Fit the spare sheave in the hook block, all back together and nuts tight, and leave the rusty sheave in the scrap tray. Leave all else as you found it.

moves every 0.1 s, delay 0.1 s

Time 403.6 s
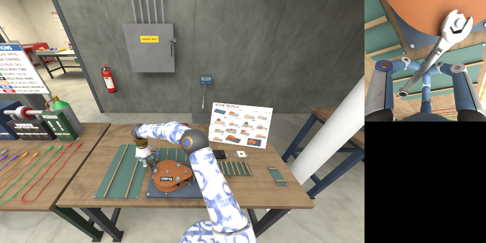C537 R449668379499600501426500432013t500480632i505509633m491509631e513579333

hold
hold
R506500505500503500500
R508500506500505500500
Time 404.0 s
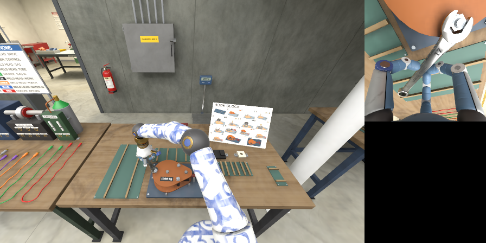C537 R450668379499600501424500435013t500480632i505509633m491509631e513579333

R507499506t500504498i497487494m502495497
Rt500506498i495486494m504494497
hold
hold
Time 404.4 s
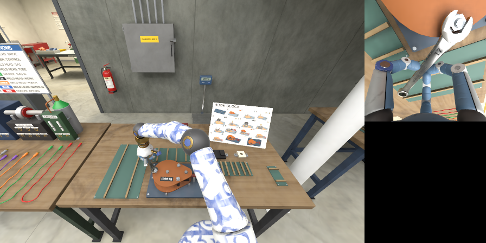C537 R451668380499600501421500438013t500480632i505509633m491509631e513579333

R507500505500503500500
R508500506500505500500
hold
hold
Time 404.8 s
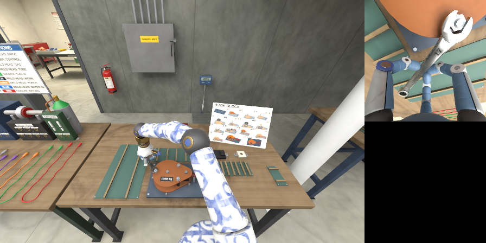C537 R451668380499600501419500441013t500481633i505510633m491509632e513578333

hold
R507500505500503500500
R508500506500505500500
R508500506
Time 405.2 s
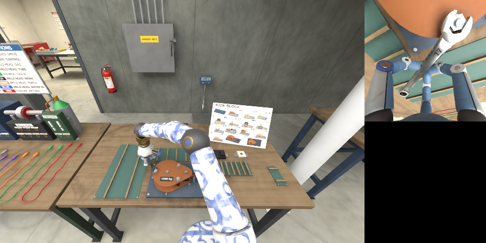C537 R452668380499600501418500443013t500481632i505510634m491509632e514578333

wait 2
R505500504
hold
R504500503
hold
R503499503t500504498i495486492m503493496
R503499502
